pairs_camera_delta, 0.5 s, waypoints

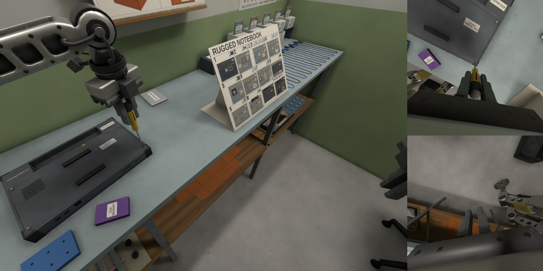R 393 112 352, 0 69 73, -29 70 -66, 13. L -196 -51 451, 0 69 73, 43 -66 62, 21. Base. Camera 1309, 0 -69 -72

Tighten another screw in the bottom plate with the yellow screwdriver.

R: position x=+0 y=+0 z=+0 | L: position x=+1 y=+0 z=+2 rotation rx=-0.4 ry=+39.5 rz=+41.6 grip=-21 | base forward=+0 left=+0 turn_left=+0.0
